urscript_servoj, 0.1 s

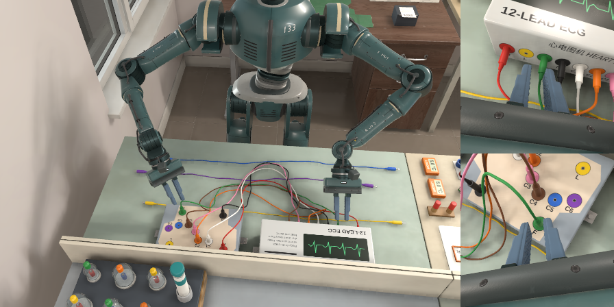R joints 59 57 -72 89 83 -44 -16, 572 -261 95, 46 40 -79, 66 -75 0, 18. L joints 84 49 -123 103 11 -49 -76, 564 265 63, 77 5 -64, 6 -100 -1, 18. Torso joints 490. Base. Camera 1301 48 1145, -66 -12 -74, -13 99 -4
servoj([1.0238, 0.9897, -1.2578, 1.5456, 1.4464, -0.7708, -0.2718]) # right
rq_move(213) # right
servoj([1.4666, 0.8594, -2.1396, 1.7933, 0.1947, -0.8609, -1.3178]) # left
rq_move(213) # left
set_torso([0.490])
set_base([0.000, 0.000, 0.0000])

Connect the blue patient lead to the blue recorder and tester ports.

servoj([1.1440, 1.0736, -1.2808, 1.6858, 1.4293, -0.9572, -0.2238]) # right
servoj([1.4700, 0.9370, -2.1283, 1.9546, 0.2130, -1.0851, -1.2416]) # left
